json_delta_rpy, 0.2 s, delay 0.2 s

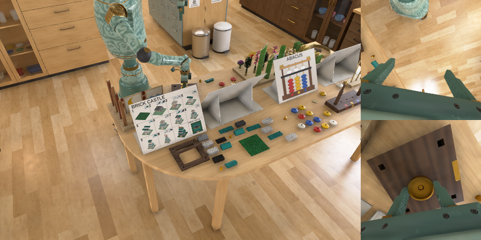R 473 -286 72, -1 0 -100, -5 100 0, 55. L 398 210 380, 0 1 -100, 1 100 1, 110. Base. Camera 652 -1804 1209, -10 72 -69, 99 12 -2

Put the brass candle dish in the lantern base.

{"right": {"position": {"x": -0.4, "y": 0.0, "z": -5.1}, "grip": 0.41}}
